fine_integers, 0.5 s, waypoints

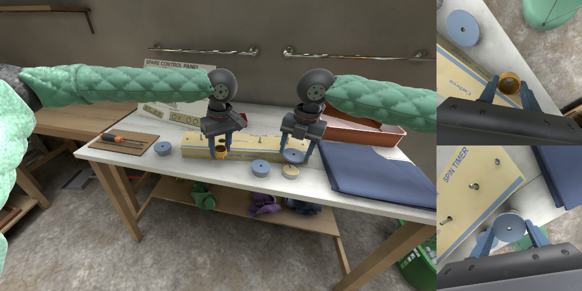R 609 -203 89, 0 1 -100, -51 -86 0, 66. L 611 35 86, 1 0 -100, -49 87 0, 44. Base. Camera 148 5 439, 81 6 -59, 8 -100 0
60870,-20319,8903,-30265,8234,71,6598,61147,3495,8614,-8017,30314,-15,4444,0,0,0

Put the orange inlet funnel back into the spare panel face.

68041,-19076,10576,-30283,8245,97,5611,68992,2210,10060,-8034,30377,27,3455,-7,4,0
